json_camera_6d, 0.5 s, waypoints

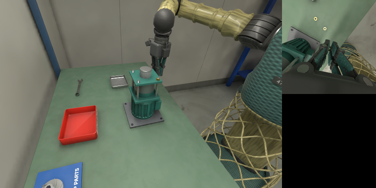R 83 -115 692, -4 79 61, 85 -29 43, 8. Camera 1234, 5 -79 -61
{"arm": {"position": [0.083, -0.115, 0.692], "rotation": [-0.518, -0.544, 0.660, 0.854, -0.290, 0.432], "gripper": 0.008}}

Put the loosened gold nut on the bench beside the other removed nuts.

{"arm": {"position": [0.082, -0.031, 0.768], "rotation": [0.073, -0.611, 0.788, 0.996, 0.081, -0.029], "gripper": 0.000}}
